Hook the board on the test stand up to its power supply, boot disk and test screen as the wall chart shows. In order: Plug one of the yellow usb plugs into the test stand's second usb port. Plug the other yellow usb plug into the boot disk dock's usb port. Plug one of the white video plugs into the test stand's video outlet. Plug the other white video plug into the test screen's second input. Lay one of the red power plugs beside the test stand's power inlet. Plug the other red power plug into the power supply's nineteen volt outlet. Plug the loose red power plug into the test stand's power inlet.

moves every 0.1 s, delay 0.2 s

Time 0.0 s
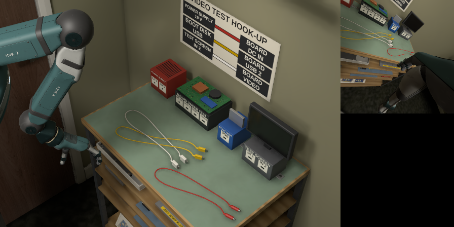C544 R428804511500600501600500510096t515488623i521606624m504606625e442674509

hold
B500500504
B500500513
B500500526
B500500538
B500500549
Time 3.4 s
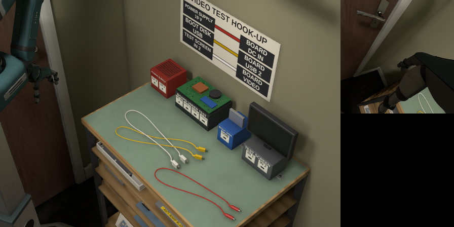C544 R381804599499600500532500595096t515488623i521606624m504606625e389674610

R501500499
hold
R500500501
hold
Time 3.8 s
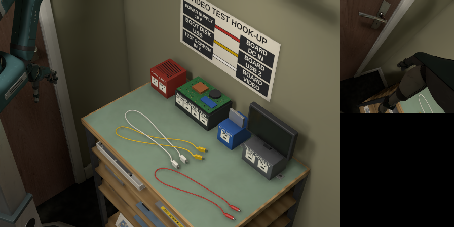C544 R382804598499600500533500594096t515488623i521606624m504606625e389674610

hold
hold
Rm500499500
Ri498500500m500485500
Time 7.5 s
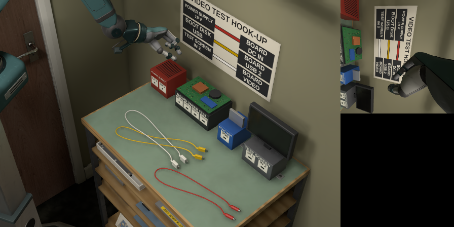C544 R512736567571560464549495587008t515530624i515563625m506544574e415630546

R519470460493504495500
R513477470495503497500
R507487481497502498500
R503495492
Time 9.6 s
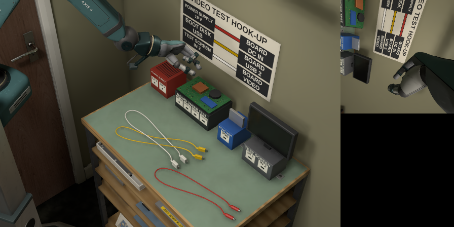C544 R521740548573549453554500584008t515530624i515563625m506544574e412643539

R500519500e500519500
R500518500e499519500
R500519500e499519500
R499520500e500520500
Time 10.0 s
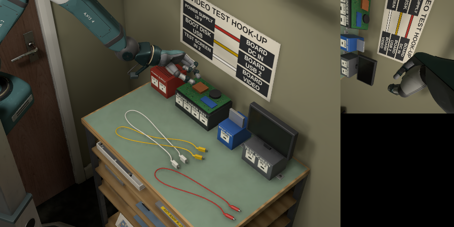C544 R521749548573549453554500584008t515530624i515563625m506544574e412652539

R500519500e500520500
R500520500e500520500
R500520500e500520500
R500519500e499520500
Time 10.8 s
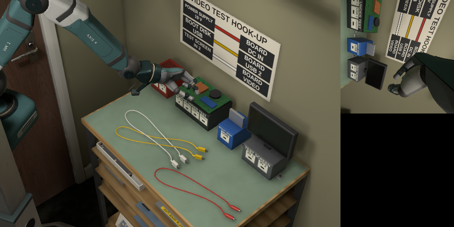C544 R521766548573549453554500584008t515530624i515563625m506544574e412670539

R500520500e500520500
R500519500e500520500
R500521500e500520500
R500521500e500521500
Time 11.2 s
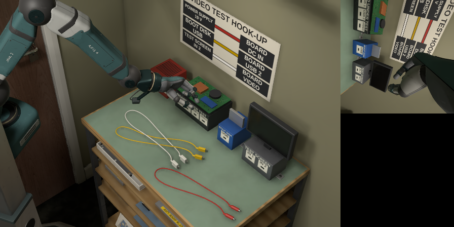C544 R521775548573549453554500584008t515530624i515563625m506544574e412679539

R500521500e500521500
R500520500e500520500
R500519500e499519500
R500520500e500520500
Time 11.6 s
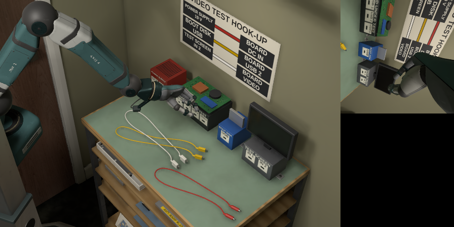C544 R521785548573549453554500584008t515530624i515563625m506544574e412688539

R500521500e500521500
R500521500e500521500
R500520500e500520500
R499518500e499519500
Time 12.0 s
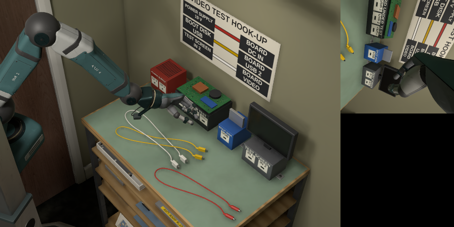C544 R521795548573549453554500584008t515530624i515563625m506544574e412697539

R499520500e500520500
R500520500e500520500
R500520500e500520500
R500519500e500520500
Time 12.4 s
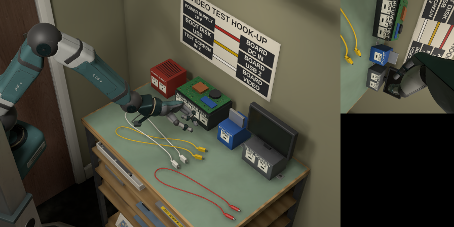C544 R521803548573549453554500584008t515530624i515563625m506544574e412706539

R500520500e500520500
R500520500e500520500
R500520500e500520500
R500519500e500520500
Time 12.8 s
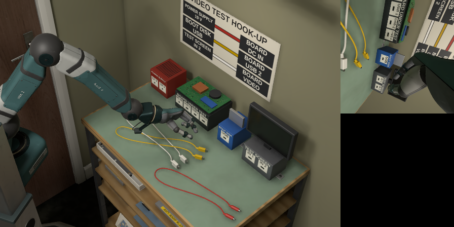C544 R521811548573549453554500584008t515530624i515563625m506544574e412715539

R500517500e498519500
R500514500e496518499
R500511500e497514500
R500508500e500508500
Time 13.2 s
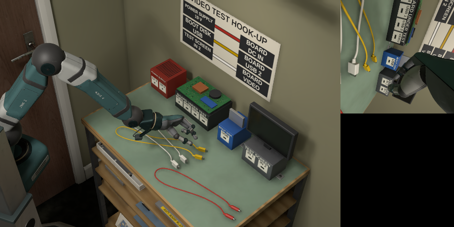C544 R521819548573549453554500584008t515530624i515563625m506544574e411723539

R500505499e501504500
hold
R500501500
hold
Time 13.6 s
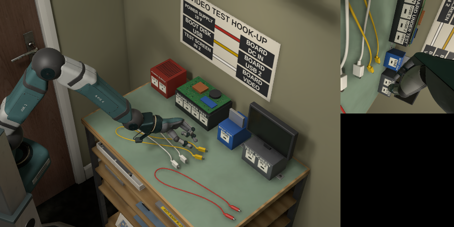C544 R521821548573549453554500584008t515530624i515563625m506544574e411726539

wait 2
R505506498499500500500
R511512497
R513519501
R511523506
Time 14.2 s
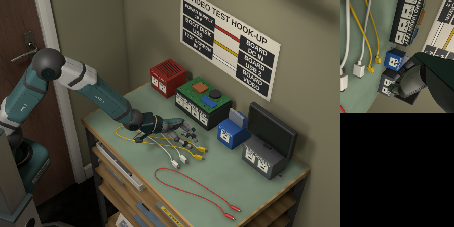C544 R523823547573549453554500584008t515530624i515563625m506544574e414728539

R508521508500499500500
R506515506
R503508503
hold
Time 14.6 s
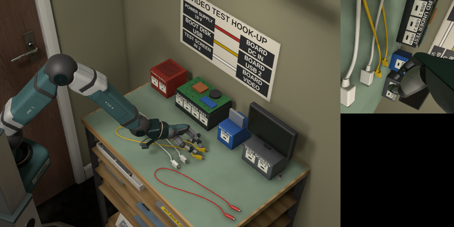C544 R527832549574549453553501585008t515530624i515563625m506544574e421734541

hold
hold
R503503513500498500500
R507507524500496500500
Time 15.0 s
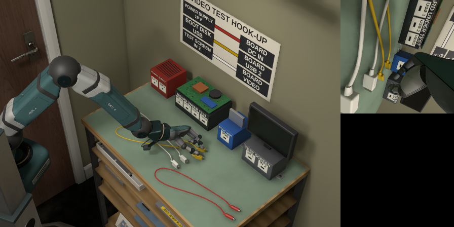C544 R528833550574549453553500585008t515530624i515563625m506544574e421734541

R507511523500496500500
R504514516
R502515509
R500515504500499500500
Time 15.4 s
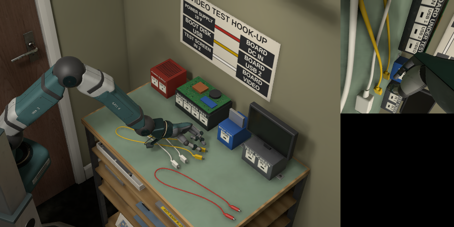C544 R530837558576549457549500587008t515530624i515563625m506544574e425738544

R500510501
hold
hold
hold
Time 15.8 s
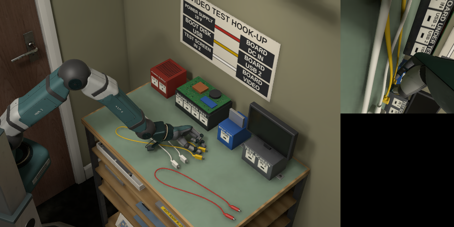C544 R531841559576549457549500587008t515530624i515563625m506544574e427741545

Rt500505500i500495500
hold
Rt500505500i501495500
Rt500505500i501495500
Rt500504500i501495500
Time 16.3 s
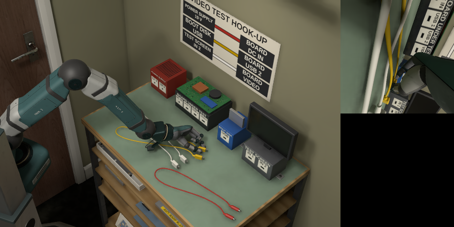C544 R531841559576549457549500587001t515535624i516559626m506544574e427741545

Rt500501499i500498499
Rt501506497i501493497m500500499
Rt502511496i502489496m500500497
Rt501513496i502488496
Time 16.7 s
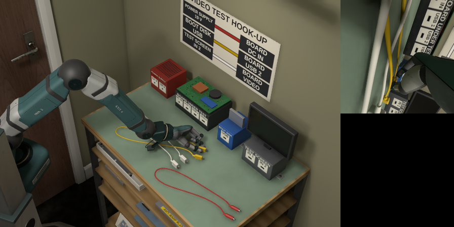C544 R531841559576549457549500587000t515536624i516557625m506544574e427741545

Rm500500497
Rm500500497
Ri502488495m500500497
Rm500500497
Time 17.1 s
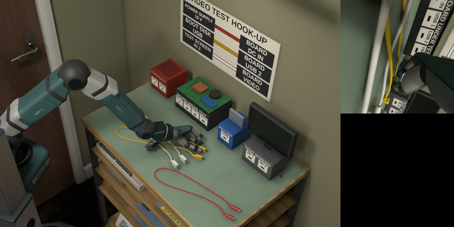C544 R531841559576549457549500587000t515537624i516556625m506544570e427741545

R500492500
R500477500500500501500t502512496m500500497
R497470503494497502500
R492473509484491502500m500500497
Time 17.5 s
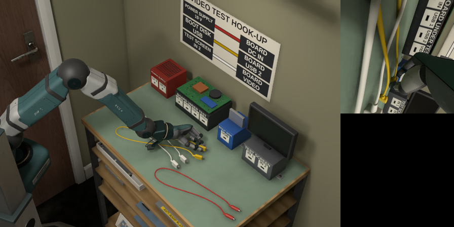C544 R531837559576549457549501587000t515537624i517556625m507544567e424738545

R489482514477486500500
R488491516473483499500
R487497517472482498500m500501498
R487499517472481498500
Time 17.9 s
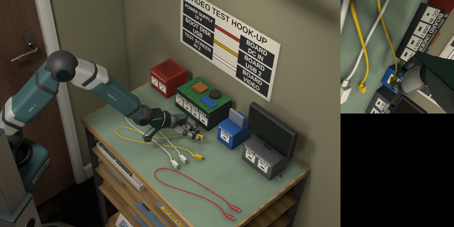C544 R526828566586533461528534590000t515537624i517556625m507544564e417732546

R487499516473481498500
R487499515473481497500
R487499515473480497500
R487499515474480497500
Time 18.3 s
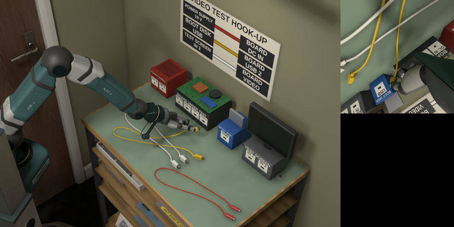C544 R521827572595517475508565576000t515537624i517556625m507545562e414730548

R487498515474479497500
R488498515474479496500
R489499515475479496500
R492502516476479496500
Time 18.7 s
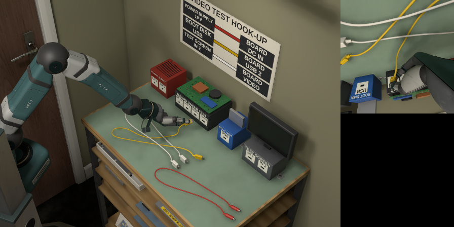C544 R515826581600506506492591540000t515537624i517556625m507545562e411728550

R497508516481483497500
R504515514489490498500
R509518512495495499500
R510518510
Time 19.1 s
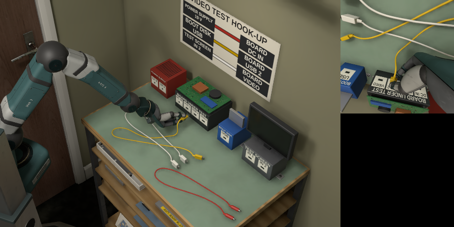C544 R514829588597505525491598516000t515537624i517556625m507545562e412730552

R507513507500499500500
R502506503
hold
hold
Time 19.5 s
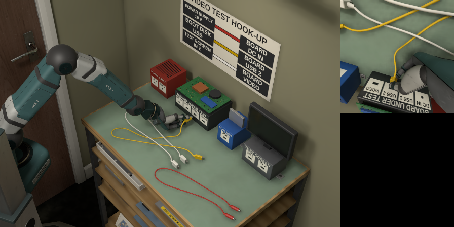C544 R517835591596505527491599514000t515537624i517556625m507545562e417734555

hold
R503500501499499499500
R506500503497497498500
R506501503497497498500
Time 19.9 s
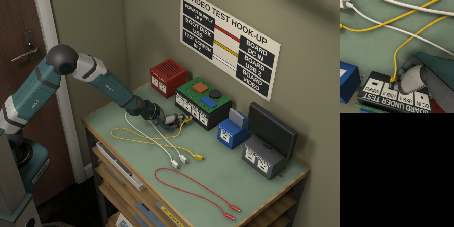C544 R518835591596505528491599513000t515537624i517556625m507545562e417734555

R505500503498498499500
R503499502499499499500
R502500502
R502500502
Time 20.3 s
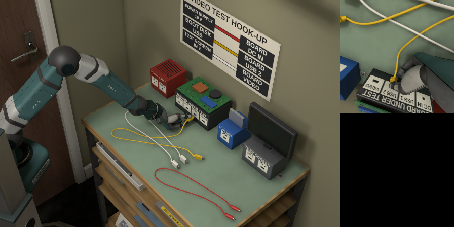C544 R519835592595504531493599510000t515537624i517556625m507545562e418736555

hold
R501500501
R502500501
R502500502
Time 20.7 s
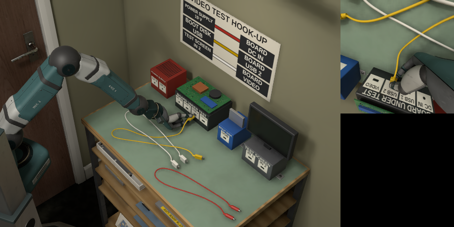C544 R520835593595504531493599510000t515537624i517556625m507545562e419736556

R502500502
R502500503
R502499503500499500500
hold
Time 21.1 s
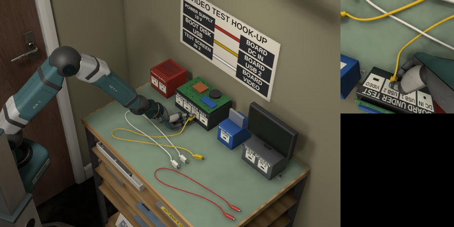C544 R521835594595504531493599510000t516537624i517556625m507545562e419736556

hold
R502500502500500500500
hold
Rt502514495i502486494m500500501
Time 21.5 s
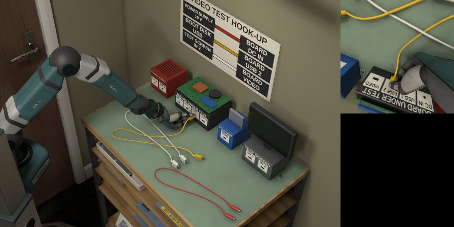C544 R521835594595504531493599510000t516537624i517556625m507545562e419736556

Rt503522491i504478490
R503499503t503523490i504477489
R503499504t503523490
R504499505
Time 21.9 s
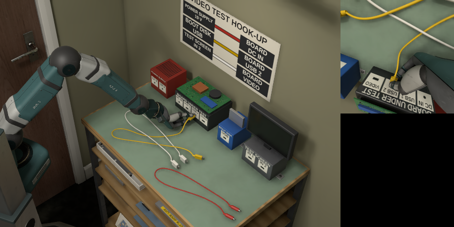C544 R521834594595504531493599510000t516538623i516556625m507545563e419736556

R504499506500499500500
R504498506
R505499507
R506499507
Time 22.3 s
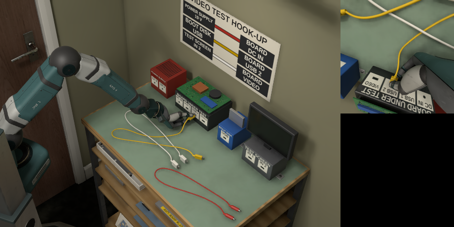C544 R521834594595504531492599510000t517538623i516556625m507545563e419737556

R507499507
R507499507
R507499507
R507498507
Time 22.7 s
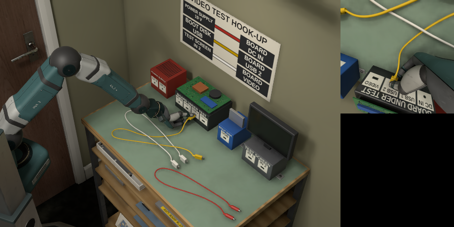C544 R521835595595504531492599510000t517538623i516556625m507545563e419737556

hold
R507498507
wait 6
R507498508
R506498509500499499500
hold
